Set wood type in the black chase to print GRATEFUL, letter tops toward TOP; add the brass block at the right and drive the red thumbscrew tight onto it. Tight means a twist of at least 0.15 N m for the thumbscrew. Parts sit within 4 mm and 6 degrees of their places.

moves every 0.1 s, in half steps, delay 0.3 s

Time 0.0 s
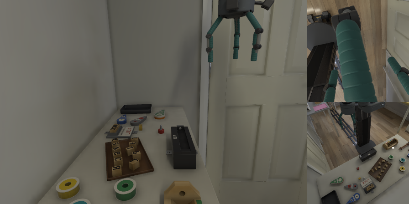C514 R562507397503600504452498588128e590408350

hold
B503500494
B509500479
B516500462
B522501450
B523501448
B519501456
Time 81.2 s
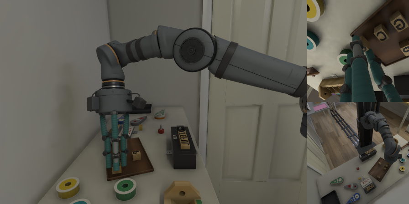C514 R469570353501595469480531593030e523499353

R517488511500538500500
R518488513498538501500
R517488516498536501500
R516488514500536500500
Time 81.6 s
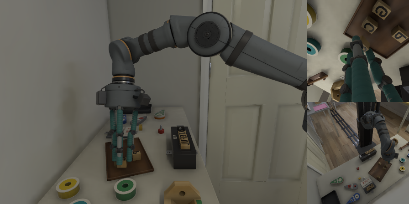C514 R473568356494595470504530595030e531490355

R516488514499536498500
R516488514499536498500
R516490514500536500500
R516490514500538500500
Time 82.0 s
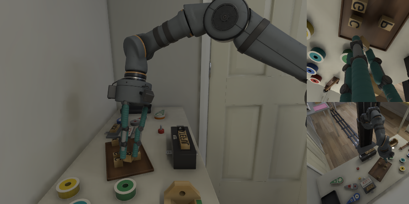C514 R476565359485595472530531590030e541482356

R519490515500538500500
R517490516500536500500
R516490514500536500500
R516490514499536498500
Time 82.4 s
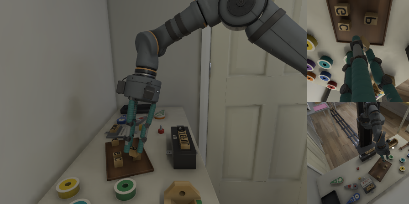C514 R479563362479595477552531580030e548476356

R517492516499536498500
R518492518502536499500
R519492515502536499500
R519492515500536500500
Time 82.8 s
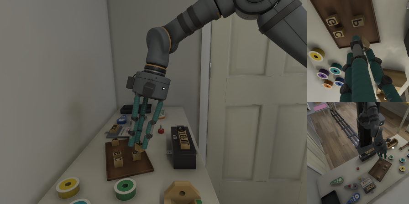C514 R484561365472595484574532559030e555471354

R517492516500536500500
R518492518499538498500
R517492516499538498500
R517494516500536500500
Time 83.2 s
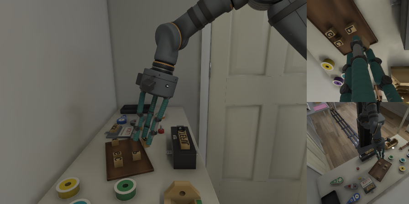C514 R487559368469595492586531540030e560466352

R518494513500536500500
R519494515502538499500
R520492517502538499500
R519494515499536498500
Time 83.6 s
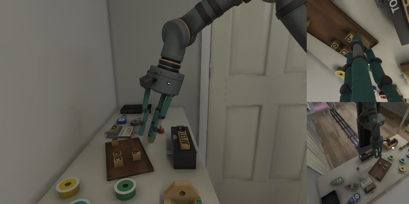C514 R491557372468595500594532514030e564463349

R519494515499536498500e511496494
R519494515500538500500e510496493
R520494517500538500500
R520496517500536500500
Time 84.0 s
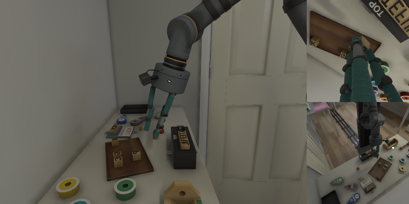C514 R496556376470595510593532484030e567461346

R517496516500536500500
R519496515500536500500
R521494514502538499500
R521496514502538499500
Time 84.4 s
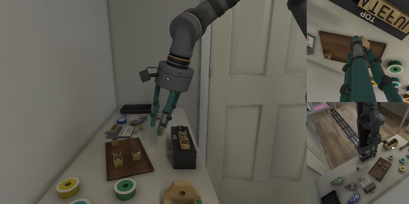C514 R500555379473595517586532461030e569459345

R520496517499538498500
R520496517499536498500
R520496517500536500500
R521498514502536499500
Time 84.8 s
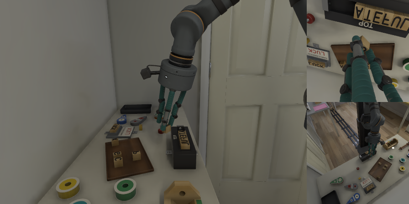C514 R504554382478595524572532438030e568459342

R521498514502538499500
R519500515500538500500
R522504516500536500500
R522506516500536500500
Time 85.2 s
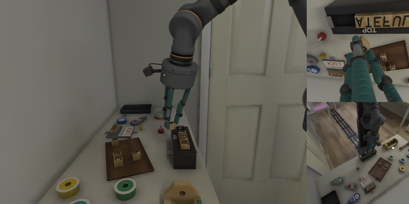C514 R509553386486595528552531421030e567458341

R521504514500536500500
R520504512500536500500
R521504514502536499500
R517504511502530499500
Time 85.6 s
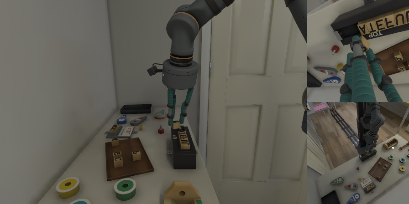C514 R514553390495595531524531408030e564459341

R514506509500524500500
R507510505500514500500
R503516501
R500516500
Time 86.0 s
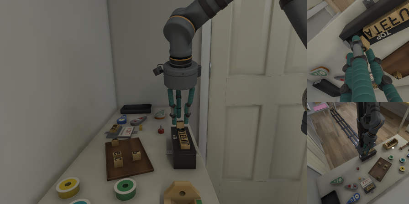C514 R518554392503595532502532405030e562460342

R500512500
hold
R500502500
hold
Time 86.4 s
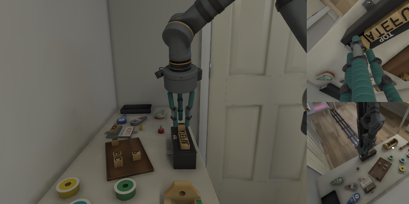C514 R519557393506595531493532405030e560461343

hold
R499502498500498500500
R501506497
R501508497500498500500
R499510498
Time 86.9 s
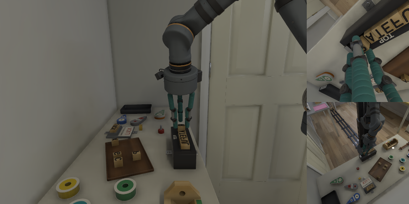C514 R519558393505595531494532405030e560461343

R499512498
R501512497
R501508497
R501504497
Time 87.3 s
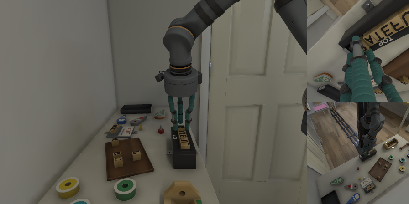C514 R519560393505595531495532405030e560461343

hold
R499500498
hold
hold
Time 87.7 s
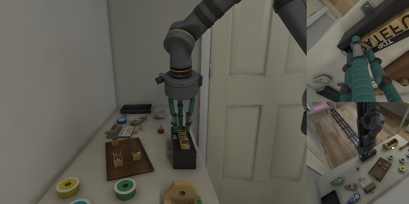C514 R519561392505595531495532405030e559461343

R500500500500500500510
R500500500500500500507
hold
hold
hold
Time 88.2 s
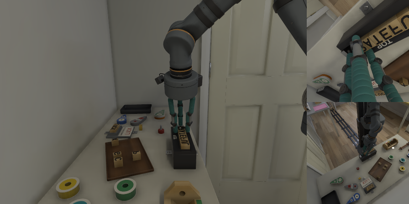C514 R519561392505595531495532405035e559461343

R500494500
R500488500
R500480500
R496476500500500500503
R474480493503496501500
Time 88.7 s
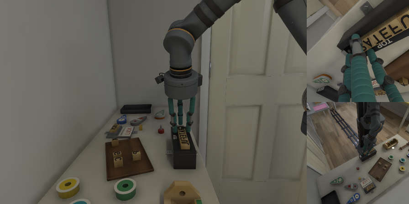C514 R519561392505595531495532405037e559461343

R449486484505490502500
R428492474507486501500e467510488
R415496470508484503500
R413504471506484503500
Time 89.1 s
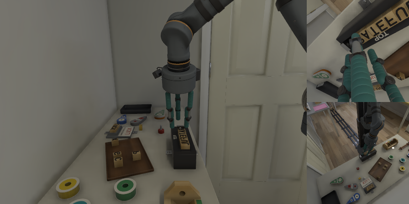C514 R515556391504594533497533406040e560461342

R412512469506484503500
R413518471508484503500
R414522473508484503500
R415526472509484504500
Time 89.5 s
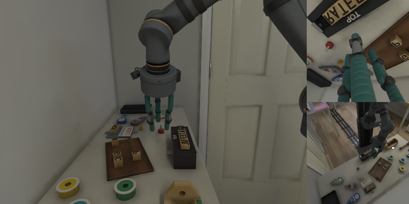C514 R497556384498593537507537408040e550464338

R418528473507484505500
R426528475506484503500
R436526481506486503500
R451520485505490504500
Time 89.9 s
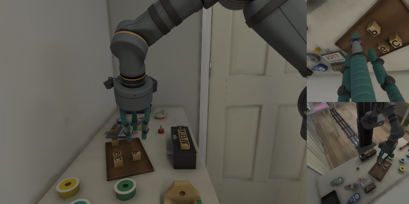C514 R478561378492590543518543412040e537470334

R468514490504494503500
R484506495
R495502498
hold
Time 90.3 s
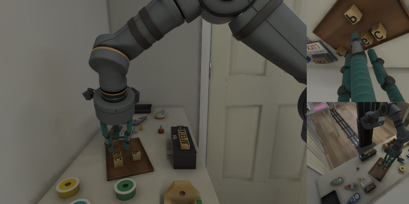C514 R466567374487588545524547415040e528476330

hold
R500502504498498501500
R500506509
R503512510
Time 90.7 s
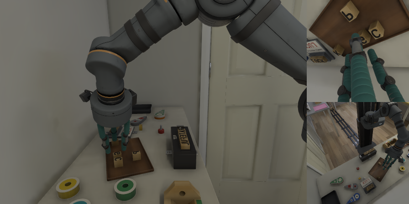C514 R464567373487588546525547415040e527478330

R503516505
R501518502
R500520500500500500485
R500514500
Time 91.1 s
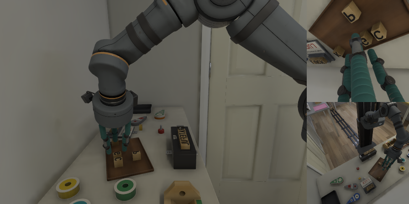C514 R465569375486588545525547415040e527478331

R498506501
R500502500
hold
hold
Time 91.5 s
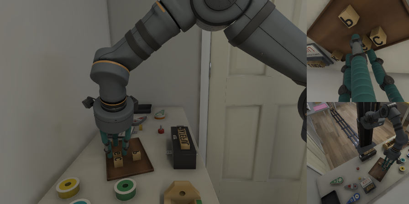C514 R464572375486588545525547415037e526479331

hold
R500500500500500500505
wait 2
R500490500
R504480503
R522466509500504500500
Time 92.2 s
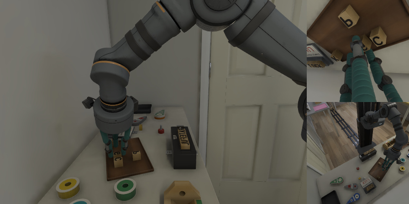C514 R464572375486588545525547415030e526479331

R546456519500510500500
R571452528500514500500
R586456536500516500500
R593462540500516500500
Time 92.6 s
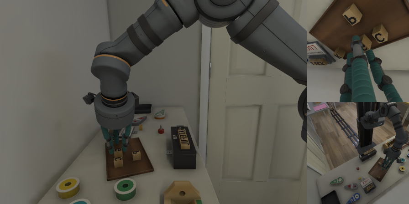C514 R466568376486588545524547415030e528477331

R597466540499518498500
R600472541499518498500
R600478541499518498500
R598484541501518497500
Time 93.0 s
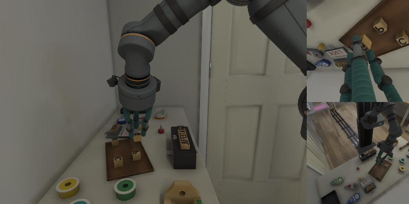C514 R484559383490588546514547413030e542467334

R595488541501518497500
R583500534499516498500e544490520
R563510526499512498500
R534518514499506498500
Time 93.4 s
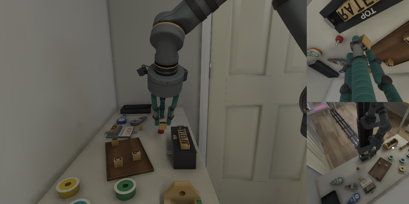C514 R503554391495588547504547412030e556461337

R509520504
R500516500
R498512501
R500506500
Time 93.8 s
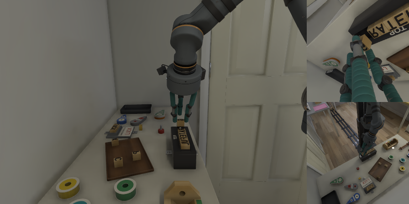C514 R519555398501588547495547412030e563459340

hold
hold
R501502497
R500506496501502497500
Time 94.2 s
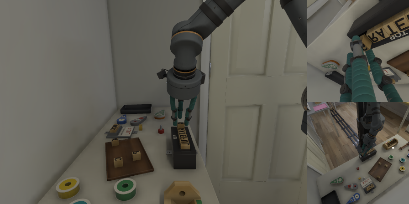C514 R519557398501588547495547412030e562460341

R498508496
R497510499e486500489
R500512500e484500481
R501512497e483500480
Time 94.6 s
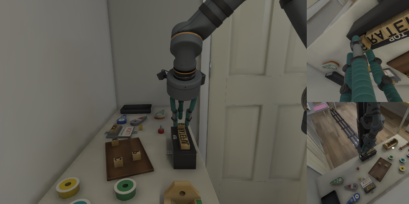C514 R519558397502588547495547412030e561460341

R500508496e487500484
R500502496e493498490
hold
hold
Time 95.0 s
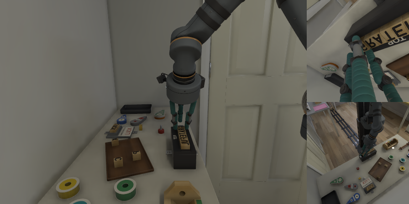C514 R519561397503588547495547412030e558460338

hold
R500500500500500500510
R500500500500500500507
hold
hold
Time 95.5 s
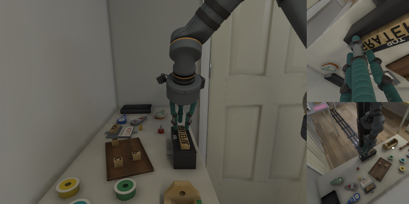C514 R519561397503588547495547412030e557460337

R500498500
R500492500
R500484500
R500478500
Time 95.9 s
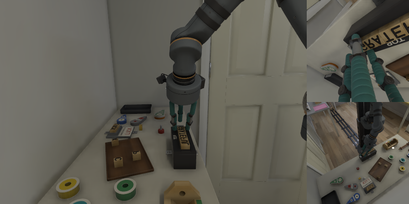C514 R519561397503588547495547412037e557460337

R494480505501494502497
R487488514501484502500
R477492521501474502497
R472494528502468504500
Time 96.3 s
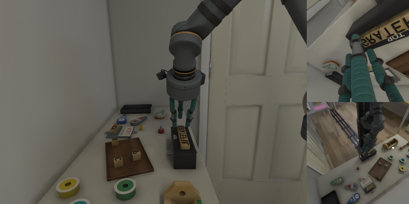C514 R519557397502588547496547412037e558459336

R470496529502464504500
R470500529500464504500
R468502530499464503500
R468502530499464503500
